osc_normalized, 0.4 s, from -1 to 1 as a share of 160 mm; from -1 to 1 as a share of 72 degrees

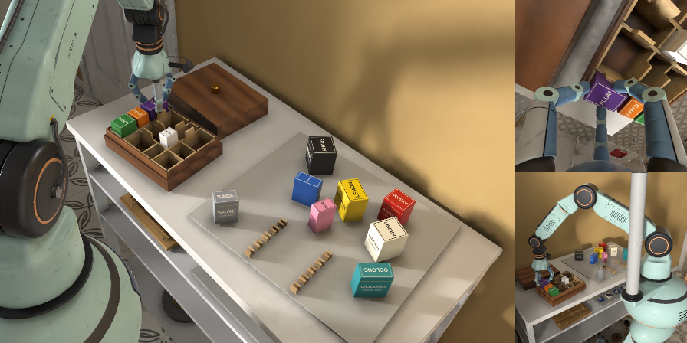R 442 381 80, 0 0 -100, -99 -12 0, 41, tips 0 -27 145, 25 15 146, -25 15 146. Base. Camera -69 -485 824, 51 49 -71, 73 -68 5

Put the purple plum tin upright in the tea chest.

[0.000, 0.000, 0.000, 0.000, 0.000, 0.000, 0.30, 0.000, -0.047, 0.008, 0.082, 0.027, 0.020, -0.077, 0.027, 0.020, 0.000, 0.000, 0.000]
